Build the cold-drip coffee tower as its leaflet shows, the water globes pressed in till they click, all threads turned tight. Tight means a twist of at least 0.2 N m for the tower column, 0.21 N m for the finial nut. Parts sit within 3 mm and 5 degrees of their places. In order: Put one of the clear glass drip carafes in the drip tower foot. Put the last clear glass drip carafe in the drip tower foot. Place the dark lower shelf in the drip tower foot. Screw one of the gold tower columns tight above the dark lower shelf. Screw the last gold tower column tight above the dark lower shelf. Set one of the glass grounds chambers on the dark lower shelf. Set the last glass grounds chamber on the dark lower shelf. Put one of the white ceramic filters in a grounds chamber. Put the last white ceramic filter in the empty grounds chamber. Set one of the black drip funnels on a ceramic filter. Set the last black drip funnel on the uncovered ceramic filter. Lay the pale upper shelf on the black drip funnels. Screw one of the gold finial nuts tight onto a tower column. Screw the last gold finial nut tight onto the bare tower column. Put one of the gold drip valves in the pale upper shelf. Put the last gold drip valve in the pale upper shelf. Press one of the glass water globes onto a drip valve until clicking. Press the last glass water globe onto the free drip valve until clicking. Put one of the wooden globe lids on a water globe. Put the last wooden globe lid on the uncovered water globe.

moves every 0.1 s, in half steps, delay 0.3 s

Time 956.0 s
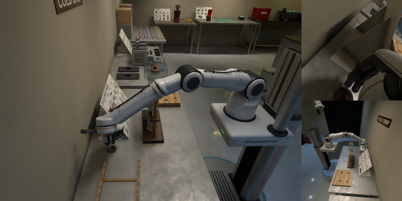C532 R448697449501600500494500600031t521540677i534593678m509592678r486558594l470555585e544586443

hold
hold
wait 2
R502498501
R504496501
hold
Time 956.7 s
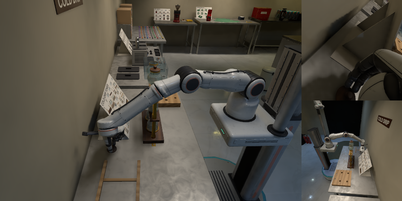C532 R449701450500600500494500600031t521540677i534593678m509592678r486558594l470555585e543588443

R502496501
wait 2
Rt500506500i500496500m500496500
hold
Ri500496500m500496500
Rt500505500i500495500m500496500
Rt500505500m500496500
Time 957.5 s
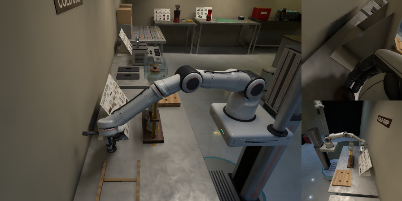C532 R449700450500600500494500600029t521541677i534592678m509592678r486558594l470555585e543587443

Ri500495500m500495500
Rt500505500i500495500m500495500
Rt500505500i500495500m500495500
Rt500502500i500495500m500495500
Rt500503498i499499499m500499499
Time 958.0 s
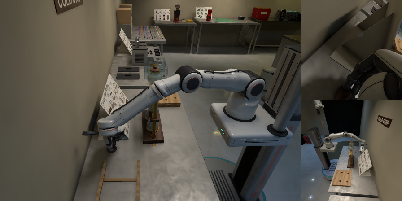C532 R449700450500600500494500600013t522550677i534585678m509585678r486558594l470555585e543587443

Rt500509497i499497499m500497498r500500497l500500497
Rt501516495i498495498m499495497r500500496l501500496
R501490502t501516495i499494498r500500496l501501496
R500474500i499493497m499493497r500500496l501501496
R497450497500498500500i499492497m500493497r500500496l501501496
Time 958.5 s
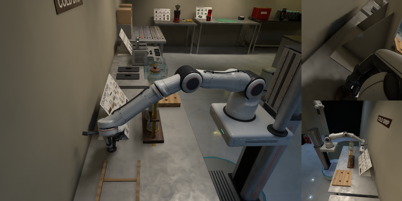C532 R449700450500600500494500600009t522551677i534582678m509582678r486558593l470555584e543587443

R493428491500496500500r500500496
R490412488500494500500r500501496l500501497
R490404486500490500500i498493498r500501496l500501497
R490402488500484500500
R494398493500480500500t501513496r499501496l500501497
